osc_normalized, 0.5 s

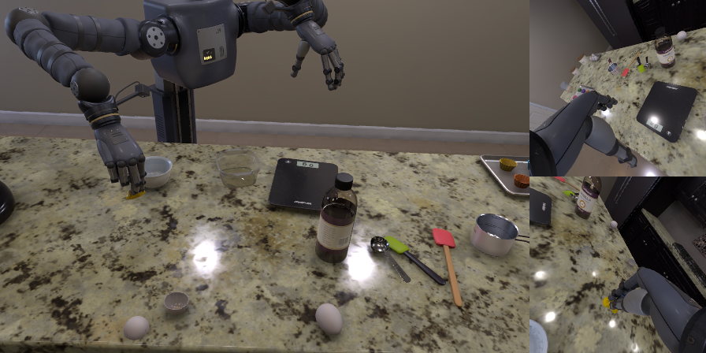R 475 -578 103, 4 -1 -100, 99 -16 4, 0, tips 15 41 126, 25 52 126, 6 53 127, -10 40 64, -22 39 58. L 594 -105 249, 0 0 -100, -100 0 0, 96, tips 15 12 123, 21 -106 124, 4 -106 125, -13 -107 122, -28 -104 102. Camera 1123 -954 617, -51 65 -56, 77 64 4

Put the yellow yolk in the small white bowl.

[-0.430, 0.466, 0.005, 0.005, -0.064, 0.326, 1.00, 0.000, 0.000, 0.000, 0.000, 0.000, 0.000, 0.000, 0.000, 0.000, 0.000, 0.000, 0.000, 0.000, 0.000, 0.000, -0.001, -0.004, 0.000, 0.000, 0.000, 0.000, -1.00, 0.000, 0.000, 0.000, 0.000, 0.000, 0.000, 0.000, 0.000, 0.000, 0.000, 0.000, 0.000, 0.000, 0.000, 0.000]
